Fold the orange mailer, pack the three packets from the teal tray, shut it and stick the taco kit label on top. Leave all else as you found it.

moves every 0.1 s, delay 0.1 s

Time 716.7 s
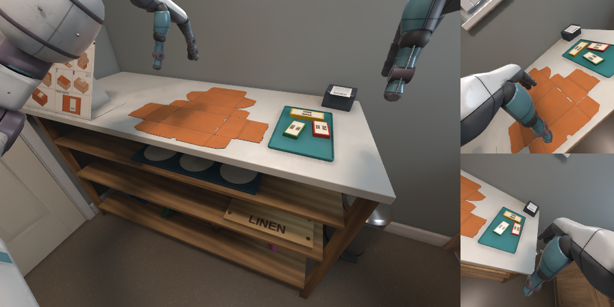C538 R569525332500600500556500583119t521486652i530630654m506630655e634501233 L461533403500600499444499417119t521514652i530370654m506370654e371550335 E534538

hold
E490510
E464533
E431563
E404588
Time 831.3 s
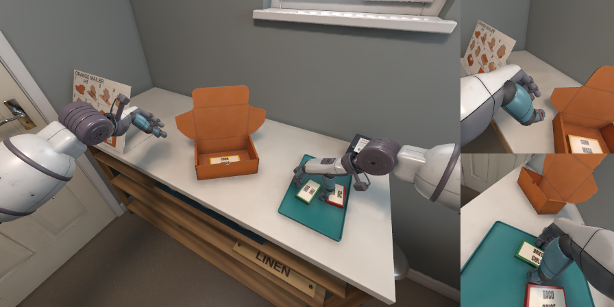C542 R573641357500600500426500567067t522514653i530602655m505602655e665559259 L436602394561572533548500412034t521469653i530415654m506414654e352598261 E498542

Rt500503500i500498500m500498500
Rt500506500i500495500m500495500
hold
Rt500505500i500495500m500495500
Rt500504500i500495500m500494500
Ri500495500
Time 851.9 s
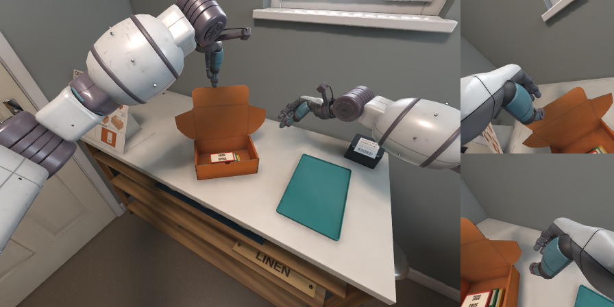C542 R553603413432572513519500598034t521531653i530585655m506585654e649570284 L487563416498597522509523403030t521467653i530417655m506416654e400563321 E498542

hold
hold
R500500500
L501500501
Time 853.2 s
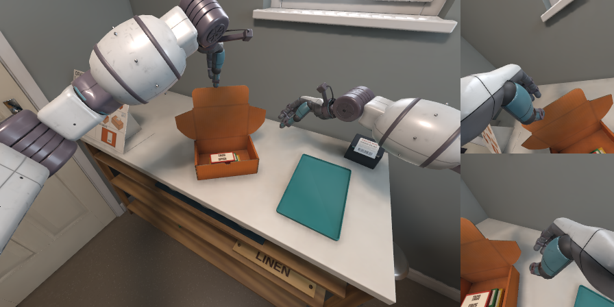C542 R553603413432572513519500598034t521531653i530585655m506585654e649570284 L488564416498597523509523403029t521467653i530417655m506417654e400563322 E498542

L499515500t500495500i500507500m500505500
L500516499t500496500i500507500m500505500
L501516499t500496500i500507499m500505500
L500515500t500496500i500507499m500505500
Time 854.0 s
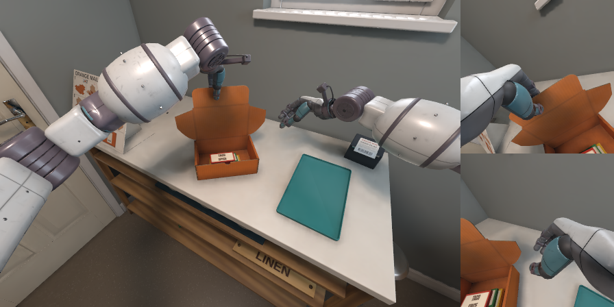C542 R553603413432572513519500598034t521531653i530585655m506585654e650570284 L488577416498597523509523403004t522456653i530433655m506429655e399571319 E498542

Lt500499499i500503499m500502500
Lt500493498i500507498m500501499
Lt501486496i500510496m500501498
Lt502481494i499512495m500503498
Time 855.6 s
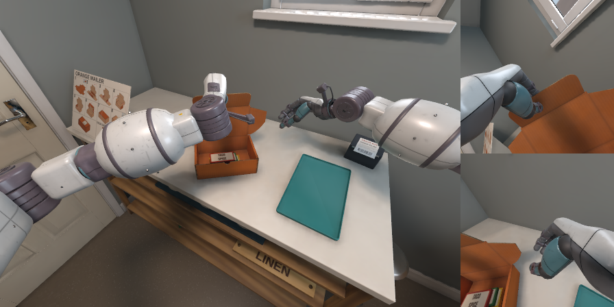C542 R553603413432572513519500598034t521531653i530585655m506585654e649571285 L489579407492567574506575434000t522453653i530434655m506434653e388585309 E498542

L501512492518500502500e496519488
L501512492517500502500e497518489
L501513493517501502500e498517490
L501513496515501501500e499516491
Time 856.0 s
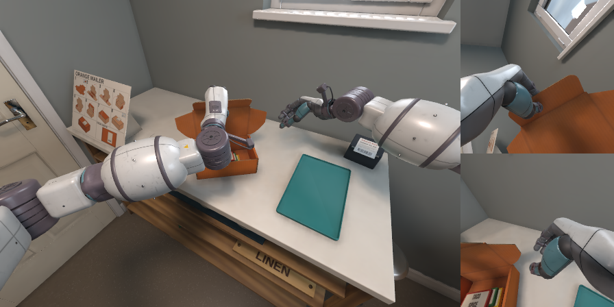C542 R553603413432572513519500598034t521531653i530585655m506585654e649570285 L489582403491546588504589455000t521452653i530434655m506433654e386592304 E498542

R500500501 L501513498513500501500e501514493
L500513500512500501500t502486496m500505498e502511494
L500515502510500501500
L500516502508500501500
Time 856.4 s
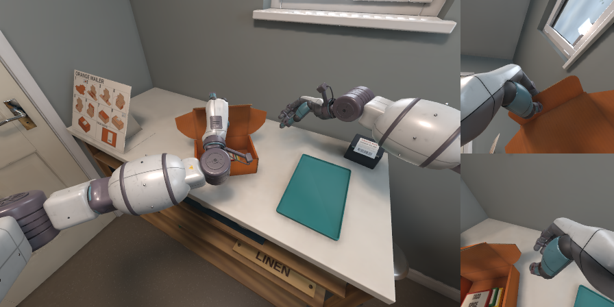C542 R554603414432572513519500598034t521531653i530585655m506585654e649570285 L489585402491528596503596473000t521452653i530434655m506433654e386598301 E498542

L500516502507500501500
L500515503507500501500
L500514504507500501500
L500513504506500501500
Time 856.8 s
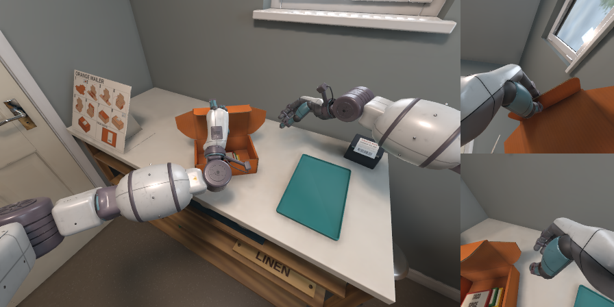C542 R554603414432572513519500598034t521531653i530585655m506585654e649570285 L489589402490516598502599484000t521452653i530434655m505433654e388602300 E498542

L500512504505500501500
L500509504503500501500
L500506503
hold
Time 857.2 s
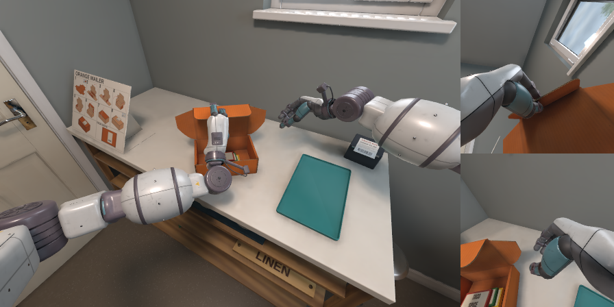C542 R554603413432572513519500598034t521531653i530585655m506585654e649570285 L489591403490509599501600491000t521452653i530434655m505434654e389604299 E498542

hold
L500503502t501492498i500507498m500502499
L500502502t500499500i500501500m500501500
L500500502t500501500i500499500m500499500
L500497501499500500500
L500495501497500500500t500501499i500499499m500499499e497494502
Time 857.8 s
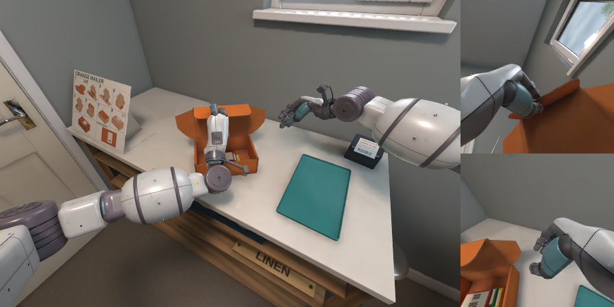C542 R554603413432572513519500598034t521531653i530585655m506585654e649570285 L489591403490509599501600491001t521454654i530432656m505432654e389604299 E498542

L500493500493500499500m500499500e496492503
L500488499487500498500t500505500i500496499m500495500e494490502
L500484497482500498500t500508500i500489499m500490500e493488503
L500480494480500499500t500510500i499487498m501486500e494485505
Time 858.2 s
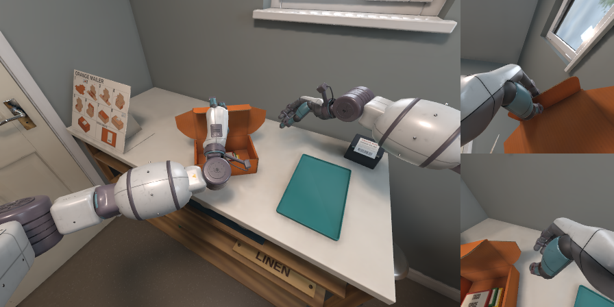C542 R553603413432572513519500598034t521531653i530585655m506585654e649570284 L489587403491523597502597477007t521456653i530429655m505429654e388601300 E498542

L502481491480500499500t500511500i499483498m501488500e496484508
L504477488482500499500t500509500i500490500m500492501e499481510
L505478484483500500500i500496501e501482511
L500482483484500498500i500501501
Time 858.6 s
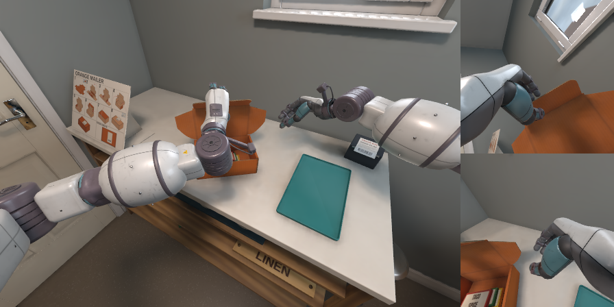C542 R553603413432572513519500598034t521531653i530585655m506585654e649570284 L490579398491549587504587451034t521468653i530412654m506415654e386594303 E498542

L491490482485499493500
L469497479486499486500t501500500e476499483
L448505475485499481500i500501500e454500464
L434510475484500476500e441498448
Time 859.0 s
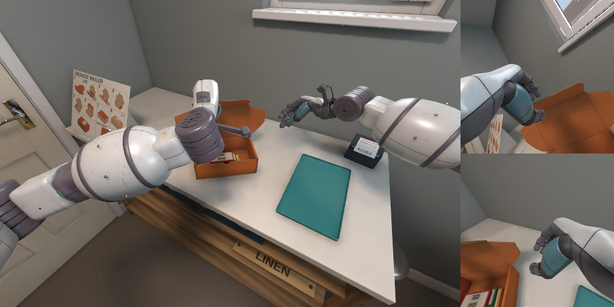C542 R553603413432572513519500598034t521531653i530585655m506585654e649570284 L482577388500568573515572432035t521470653i529414654m505414655e381590301 E498542

L431513481484500474500e438494438
R499500500 L438520497483500473500e449491443
R500501502 L448526515482500473500e462490453
R498503505 L449537530480500472500
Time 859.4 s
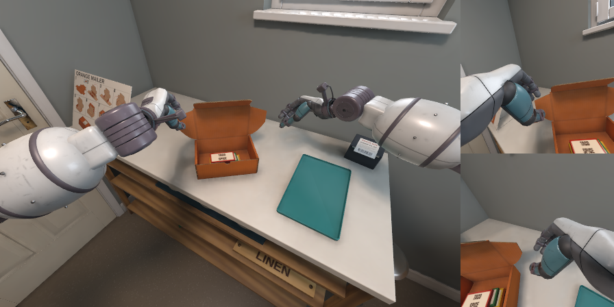C542 R554603414432572514519500598034t521531653i530585655m506585654e650570285 L457584383530579554538542418034t522470653i529415654m505414655e357588278 E498542

R495501508 L447542538481500472500
R492502509 L452538535485500477500
R491500510500501500500 L464527528490500485500
R491499510 L482514522496500493500
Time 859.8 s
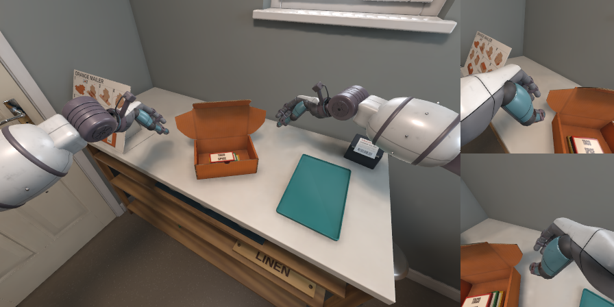C542 R551603417432572513520500598034t521531653i530585655m506585654e648571287 L437600396558574534547504412034t522469653i529415654m505414655e348587264 E498542

R491501511 L500505520499499498500e507502513
R491501513 L512501522
R491501512500501500500 L517501524
R494500508 L512501516
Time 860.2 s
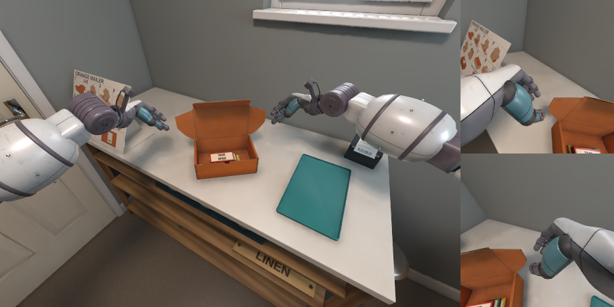C542 R546603422432572514520500598034t521531653i530585655m506585654e643573292 L437602405561572532547500412034t522469653i529415654m505414655e351587269 E498542

hold
hold
L500499498
hold
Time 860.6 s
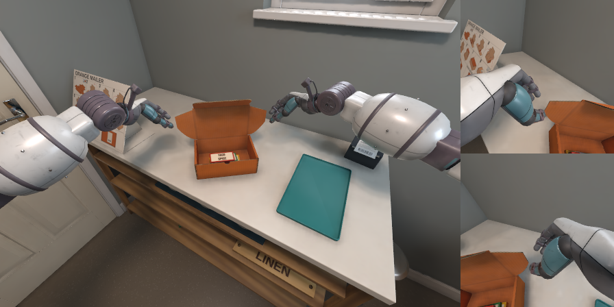C542 R545603423432572514521500598034t521531653i530585655m506585654e641573294 L439602408561572533547500412034t522469653i529415654m505414655e354589273 E498542

hold
R499502501 L500501502
R499501501 L500501502
hold
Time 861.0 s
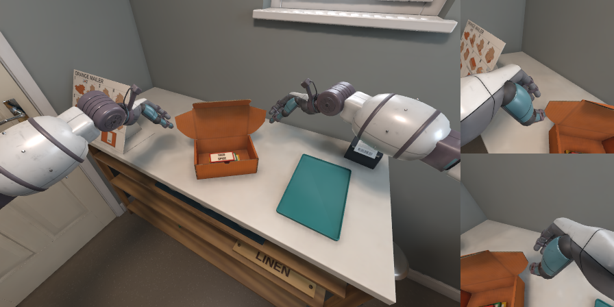C542 R545604423432572514521500598034t521531653i530585655m506585654e641573294 L439602408561572533547500412034t522469653i529415654m505414655e354589273 E498542

hold
hold
hold
R493500499t500503500i500496500m500496500 L507501502t500498500i500502500m500504500
R486500499t500505500i500495500m500495500 L513501503500501500500t500496500i500504500m500505500
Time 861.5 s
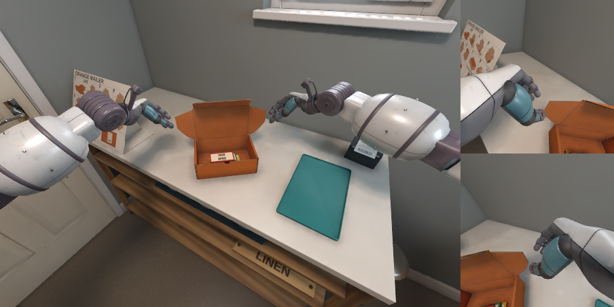C542 R545603423432572514521500598034t521531653i530585655m506585654e641573294 L439602408561572533547500412034t522469653i529415654m505414655e354589273 E498542

R483501499500499500500i500495500m500495500 L516501504m500505500
R484500500t500504500i500495500m500495500 L516500504t500497501i500504501m500505500
R484500499t500504500i500495500m500495500 L517500504t500497501i500504501m500505500
R485500499t500504500i500495500m500495500 L515500504t499496500i500505500m500505500
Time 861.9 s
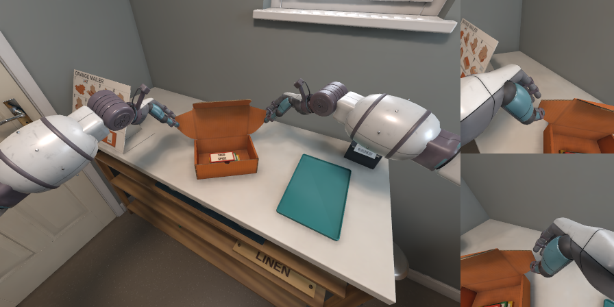C542 R539603423432572514520500598024t521535653i530580655m506580655e638575296 L446602410561572532546500411026t522466653i529419654m505420655e358591277 E498542

R491500499t500504500i500494500m500495500 L509501502t499494500i500507500m500506500
Rt500504500i500494500m500495500 Lt500494500i500507500m500506500
Rt500504500i500494500m500495500 Lt500495500i500506500m500506500
Rt500504500i500494500m500495500 Lt500494500i500507500m500506500
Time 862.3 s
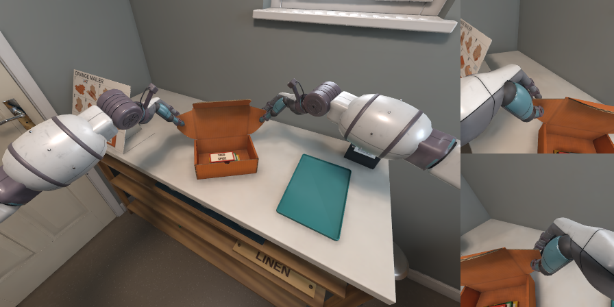C542 R535603422432572514520500598012t522540653i530573655m506573655e637576298 L450603411561572532546500411014t521460654i529426655m505427655e361592280 E498542

Rt500504500i500494500m500494500 Lt500494500i500507500m500506500
Rt500504500i500495500m500494500 L500500500t500499500i500507500m500503500
Rt499500500i500498499m500499499 Lt500496498i500502498m501502498
Rt500504499i500497499m500499499 Lt501492497i500503498m501503498
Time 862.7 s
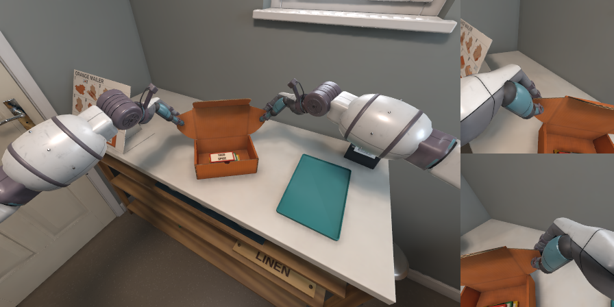C542 R535603422432572514520500598003t522544653i530566655m506568655e637576298 L450602411561572532546500411004t521457654i529433656m505432656e361592280 E498542

Rt500508497i500496498m500498498 Lt501488496i500503497m501503498
Rt501511497i500494498m500496498 Lt501490497
Rt501509497 Lt501490497i500504498m500505498
R500500500t501509497i500494498m501495498
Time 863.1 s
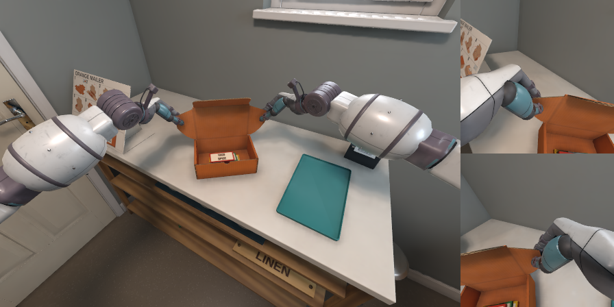C542 R535603422432572514520500598000t522545653i530564654m505569655e637576298 L450603411561572532546500411001t522455653i529436653m506431655e361592280 E498542

hold
R500500499 L500499499
R500500493500504500500e504498496 L501500493500496500500
R500500487500509500500 L503500487500491500500
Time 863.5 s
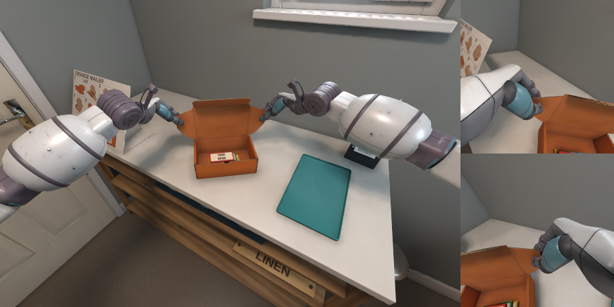C542 R535603422432572514520500598000t522546653i530563654m506568654e637576298 L450603410561572532546500411000t522455653i530436653m506432655e361592280 E498542

R499500482500512500500 L507500483500488500500e503507498
R496501480500514500500 L511500482500486500500e507510503
R490501478500516500500 L516500482500484500500e514514507
R485502477500517500500 L521502482500483499500e522518513
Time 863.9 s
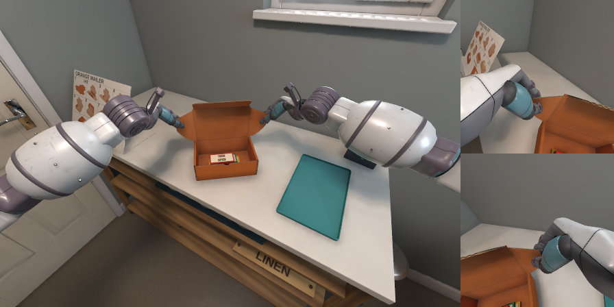C542 R535604416435572525536500593000t521546652i530563654m506568655e639578294 L451603405555572542561501420000t521454652i530436653m506431655e362596279 E498542

R480501479500518500500 L526501485500482499500e529518519
R477503482499518500500 L528502488499482500500e535518524
R475502486499516500500t501508498m499500500 L528502492499483501500e538515526
R476504489499515499500t500508498m500499500 L526504495500485501500t500493498e538513525
